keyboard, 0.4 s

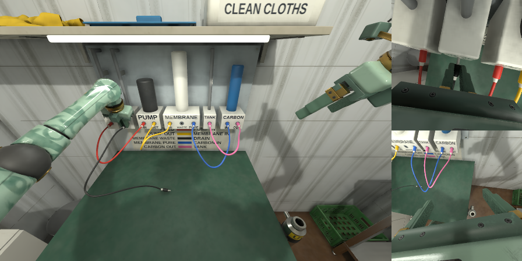R 306 133 297, -20 83 52, 94 1 34, 110. L -344 321 544, -16 91 39, 98 17 -1, 13. Base. Head 0 33. Camera 619, 0 55 84, 100 0 0

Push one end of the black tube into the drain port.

L> w2 x13
